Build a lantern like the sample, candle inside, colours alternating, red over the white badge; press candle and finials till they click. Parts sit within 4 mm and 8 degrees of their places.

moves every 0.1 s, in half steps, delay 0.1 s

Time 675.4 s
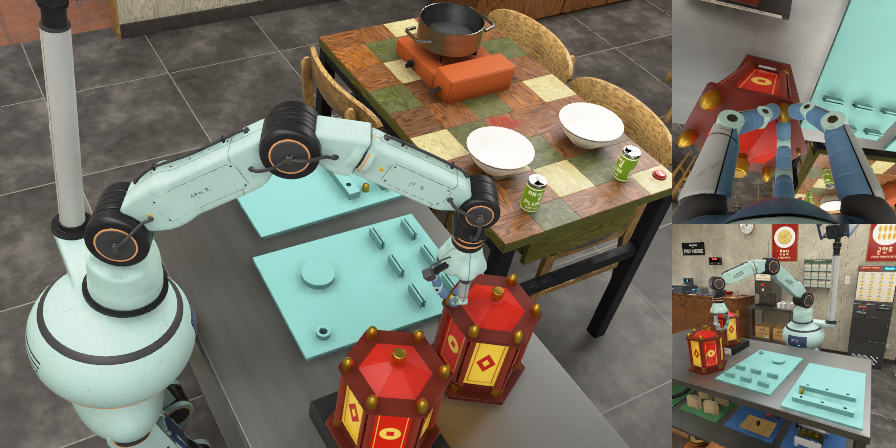C543 R580780508500600500486500599011t500486646i511507646m488507646e497693513

Rt500497500i503502500m497502500
Rt500495500i504502500m496502500
Rt500493500i507503500m494503500
Rt500495500i505502500m496502500
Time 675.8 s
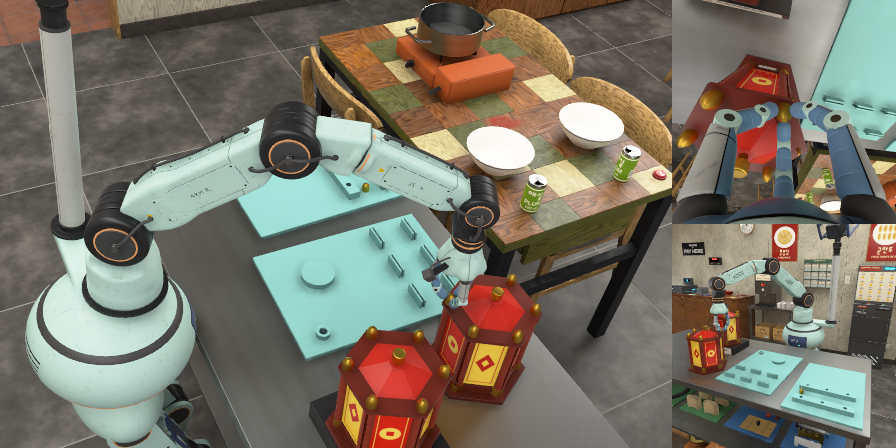C543 R580781508500600500486500599018t500483646i514509647m485509646e497693513

hold
R500498500
R500482502
R498460502
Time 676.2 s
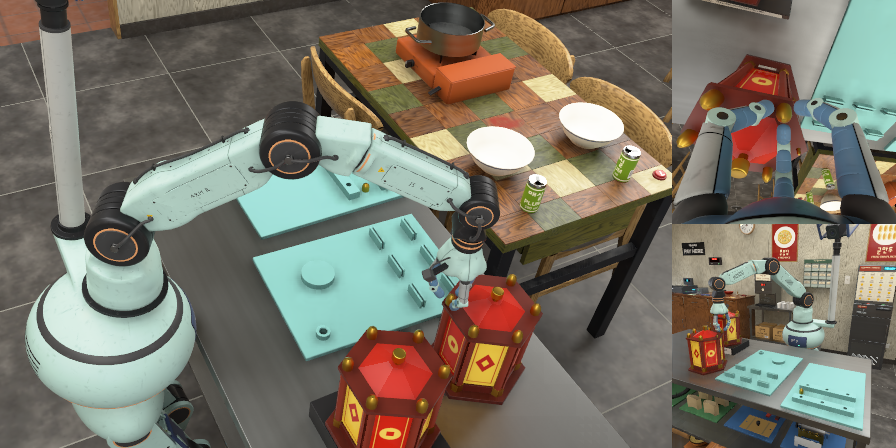C543 R580781508500600500486500599028t500478646i519511647m481510646e497693513

R497438507
R494430519
R490452543
R485484566500502500500
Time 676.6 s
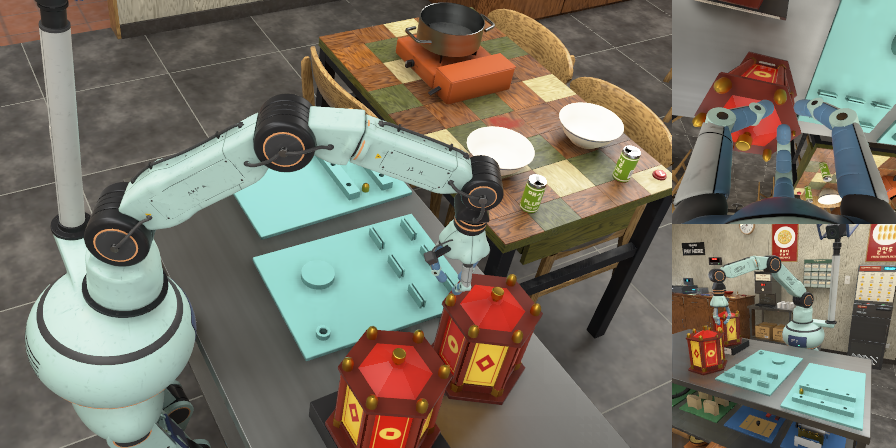C543 R580769510500600500486500599028t500478646i519511647m481511646e494689514

R479512586
R478530595502502500500
R476538601502504500500
R474540603
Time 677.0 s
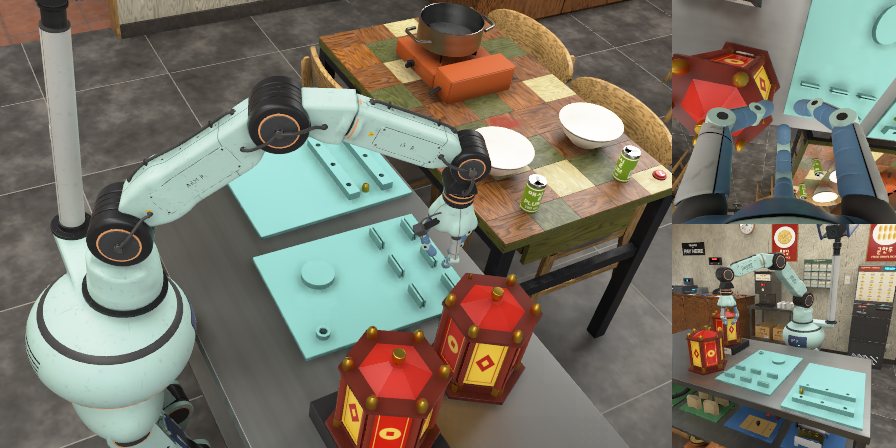C543 R575770528500600500487500599028t500478646i519511647m481511646e491686522

R475542601502504498500
R477540599502504498500
R477540599502504500500
R477540599502504500500
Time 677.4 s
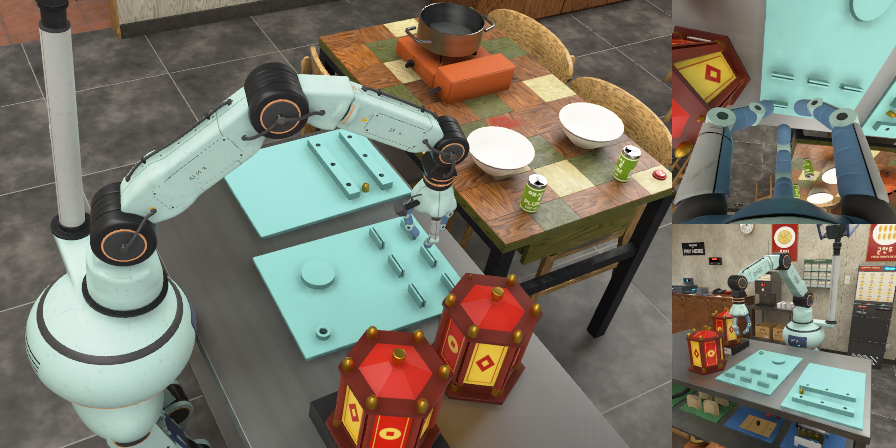C543 R570779550501600501490499600028t500478646i519511647m481511646e489686532

R475540601500504500500
R475540601500504500500
R475540601502504498500
R477540599502506498500
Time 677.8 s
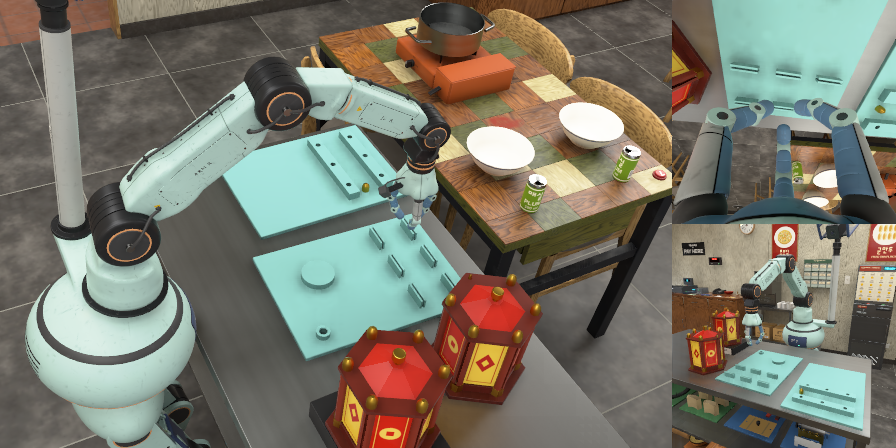C543 R564788573501600500494500600028t500478646i519511647m481511646e489690543

R477540599
R477540599502504500500
R476540601502504500500
R475540601502504498500
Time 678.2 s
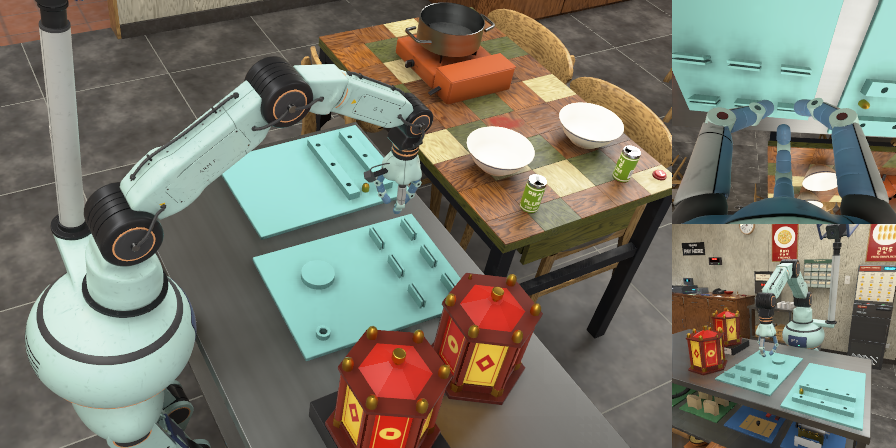C543 R559796595501600501497499600028t500478646i519511647m481511646e489698554

R475540599502504498500
R477540599502504500500
R477540599502504500500
R477540597
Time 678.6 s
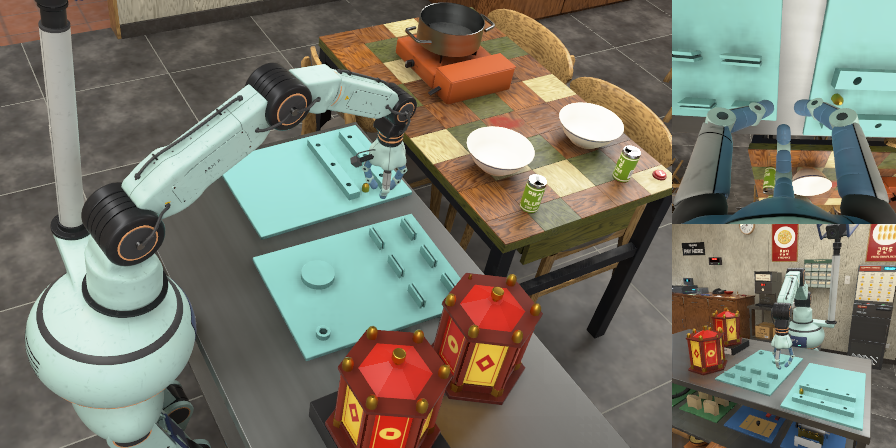C543 R553805617501600501500499600028t500478646i519511647m481511646e489710567

R478542594502502498500
R479544588
R485542566
R492536539500502498500
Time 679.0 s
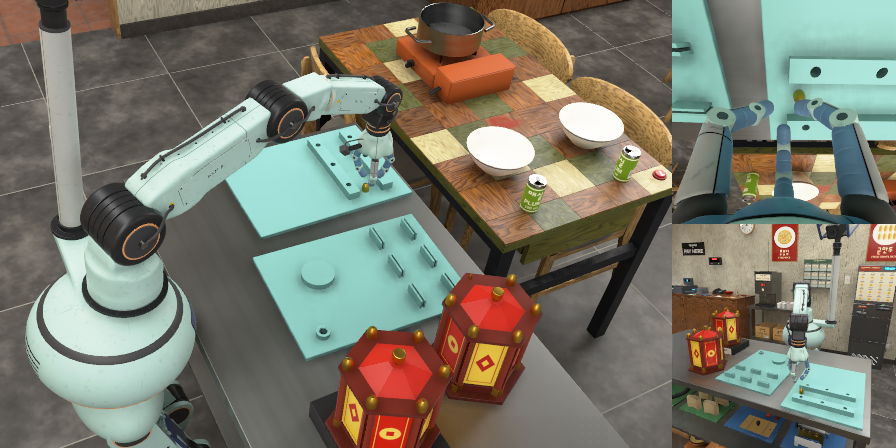C543 R548815638502600502502498600028t500478646i519511647m481511646e487728578

R497520516
R499506504502500500500
hold
hold
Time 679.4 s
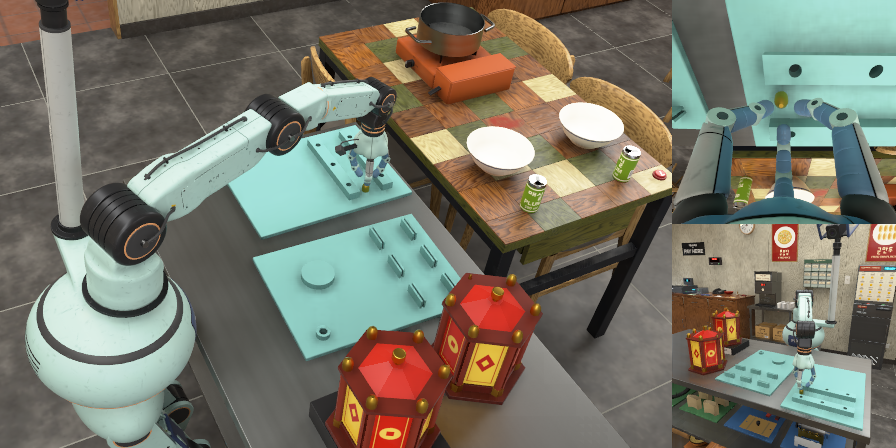C543 R547819643502600502503498600028t500478646i519511647m481511646e487736581

R501504496500518500500
R500508492498532502500
R499514494500526502500
R500520498
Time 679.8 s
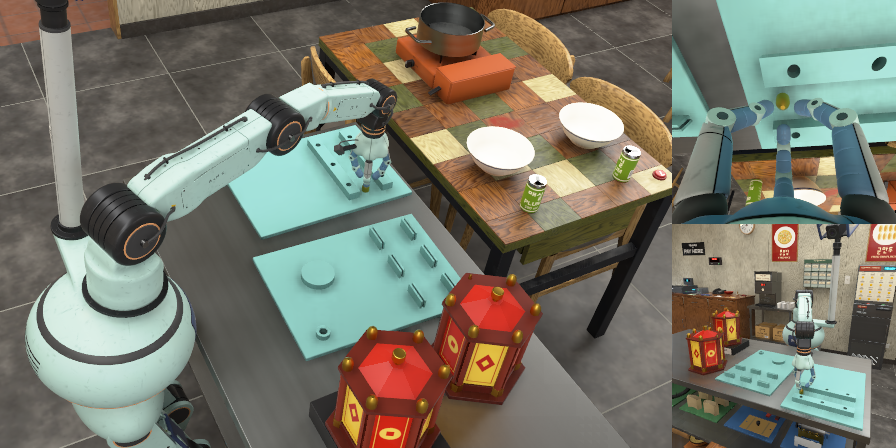C543 R547820642502600501515499599028t500478646i519511647m481511646e487737581

R500514498500502500500
R500506500
hold
hold
